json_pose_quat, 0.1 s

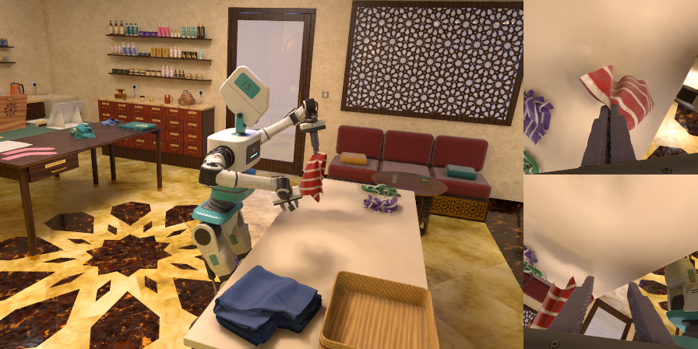R 412 -188 178, -2 76 -65, -89 -31 -33, 51. L 445 175 368, 23 1 -97, -83 -52 -20, 2. Base. Camera 805 -1822 857, -30 90 -30, 94 33 5
{"right": {"position": [0.412, -0.188, 0.178], "rotation": [0.352, -0.775, 0.472, 0.229], "gripper": 0.051}, "left": {"position": [0.445, 0.175, 0.368], "rotation": [0.063, -0.867, 0.485, -0.098], "gripper": 0.002}, "base": [0.000, 0.000, 0.000]}

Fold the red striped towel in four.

{"right": {"position": [0.415, -0.177, 0.173], "rotation": [0.385, -0.726, 0.502, 0.271]}, "left": {"position": [0.447, 0.162, 0.369], "rotation": [0.070, -0.839, 0.530, -0.098], "gripper": 0.003}}
